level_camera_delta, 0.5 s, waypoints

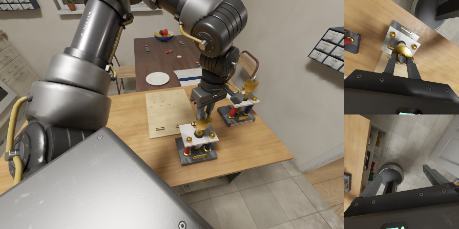R 578 372 53, 0 100 0, 76 0 -65, 110. L 117 360 328, 0 100 0, -89 0 -46, 29. Base. Head 41 48. Camera 637, 0 74 67, 100 0 0

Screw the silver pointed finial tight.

R500500500 L501500500500356500500 B500500500
